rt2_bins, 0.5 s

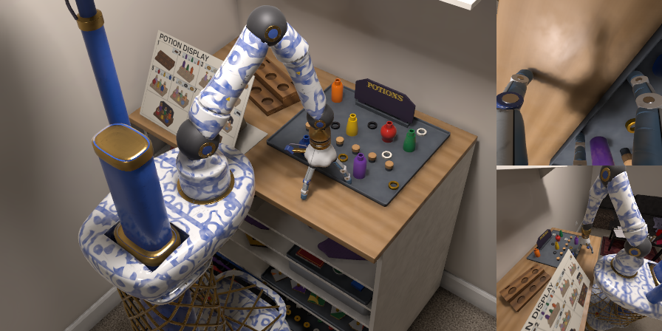R 353 -179 19, 2 0 -100, 100 0 2, 142, tips 0 -82 146, 71 44 146, -71 43 146. Base. Camera -718 -935 1409, 50 49 -71, 65 -76 -7

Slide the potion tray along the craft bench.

0 110 128 128 128 128 128 0 128 128 128 128 126 128 128 127 128 128 128 128
